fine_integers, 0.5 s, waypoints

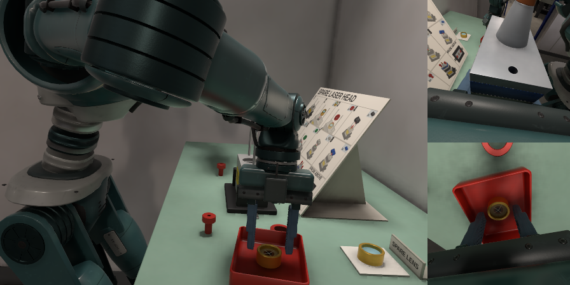R 381 -259 38, -2 -14 -99, 98 -18 1, 49. L 336 196 228, 0 -94 -34, -100 -1 0, 56. Base. Camera 276 -717 304, 1 97 -22, 100 0 5
38083,-25899,3776,23368,19464,-1534,4893,33625,19598,22768,14675,-14529,10243,5598,0,0,0

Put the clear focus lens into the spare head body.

38803,-25896,10173,20398,22391,-1276,5994,33561,19618,23035,14637,-14502,10283,3961,-15,0,0
